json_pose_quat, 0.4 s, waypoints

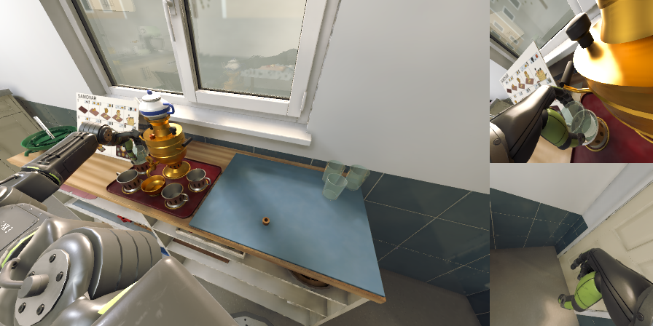R 339 -440 304, -1 -1 -100, 88 -48 0, 38, tips 15 10 124, 15 84 125, 6 43 74, -10 40 66, -22 39 60. L 279 803 111, 12 15 -98, -67 -72 -19, 61, tips 15 -8 124, 24 -84 125, 7 -84 125, -10 -43 56, -22 -41 51. Base. Head 37 40. Camera 87 53 553, 61 46 -64, 60 -80 0
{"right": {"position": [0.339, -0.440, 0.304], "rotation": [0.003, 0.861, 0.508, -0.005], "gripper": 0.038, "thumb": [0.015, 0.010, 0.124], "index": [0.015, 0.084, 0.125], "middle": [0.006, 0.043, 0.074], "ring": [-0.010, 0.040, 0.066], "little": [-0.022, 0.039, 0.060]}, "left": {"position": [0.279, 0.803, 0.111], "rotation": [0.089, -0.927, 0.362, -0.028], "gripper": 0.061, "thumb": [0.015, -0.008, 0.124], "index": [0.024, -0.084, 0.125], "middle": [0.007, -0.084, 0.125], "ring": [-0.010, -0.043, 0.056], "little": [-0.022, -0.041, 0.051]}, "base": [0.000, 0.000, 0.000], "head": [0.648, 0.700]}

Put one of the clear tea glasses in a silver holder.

{"right": {"thumb": [0.015, 0.011, 0.124], "index": [0.015, 0.083, 0.125], "middle": [0.006, 0.043, 0.075], "little": [-0.021, 0.039, 0.060]}, "left": {"position": [0.279, 0.803, 0.100], "gripper": 0.047, "thumb": [0.018, -0.039, 0.120], "index": [0.023, -0.069, 0.124], "middle": [0.006, -0.069, 0.122], "little": [-0.021, -0.041, 0.051]}}
